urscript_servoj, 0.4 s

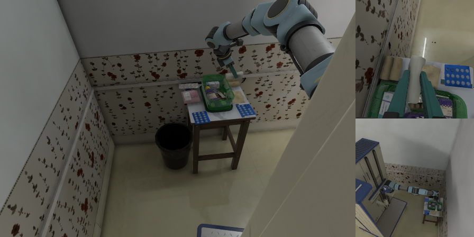R joints 90 78 39 56 -80 68 -52, 249 -861 616, -46 -26 -85, -30 94 -12, 20. Torso joints 516. Camera 394 72 1185, 12 -71 -69, -99 -13 -4
servoj([1.5659, 1.3669, 0.6769, 0.9848, -1.3998, 1.1840, -0.9081])
rq_move(190)
set_torso([0.516])

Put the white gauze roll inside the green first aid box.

servoj([1.5091, 1.3248, 0.6785, 1.1447, -1.3125, 1.2911, -0.7351])
rq_move(193)
